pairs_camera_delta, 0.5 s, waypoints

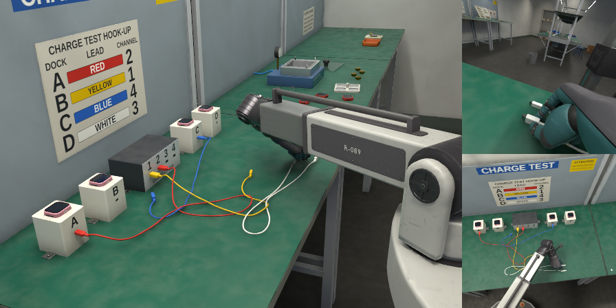R 211 6 1419, 24 65 72, 91 10 -39, 0, tips 17 43 121, 16 63 122, 6 36 84, -8 29 72, -17 31 63. Base. Camera 590, -3 -92 -40

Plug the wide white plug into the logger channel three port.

position x=+0 y=-16 z=-6 thumb thumb_x=+0 thumb_y=+8 thumb_z=-3 index index_x=+1 index_y=-5 index_z=-1 middle middle_x=+0 middle_y=-2 middle_z=-4 ring ring_x=+0 ring_y=-1 ring_z=-6 little little_x=+1 little_y=+0 little_z=-5 | base forward=+0 left=+0 turn_left=+0.0
